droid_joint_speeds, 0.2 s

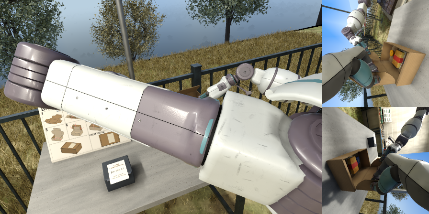R joints 61 41 -38 103 84 -53 -86, 766 -97 184, 68 26 -68, -28 96 9, 0, tips 23 38 153, 29 57 153, 6 58 153. L joints 131 44 -138 103 28 14 6, 768 105 184, 68 -26 -69, 29 96 -8, 0, tips 23 -37 152, 29 -57 153, 6 -56 152. Torso joints 491. Base. Camera -52 454 722, 82 -30 -49, -40 -91 -10

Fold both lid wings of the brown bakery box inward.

[0.09, -0.10, -0.07, -0.05, -0.10, -0.05, 0.13, 1.00, 0.000, 0.000, 0.000, 0.000, 0.000, 0.000, 0.000, 0.000, 0.000, -0.06, -0.01, 0.09, 0.04, 0.03, -0.13, -0.01, 1.00, 0.000, 0.000, 0.000, 0.000, 0.000, 0.000, 0.000, 0.000, 0.000, 0.000, 0.000, 0.000, 0.00]
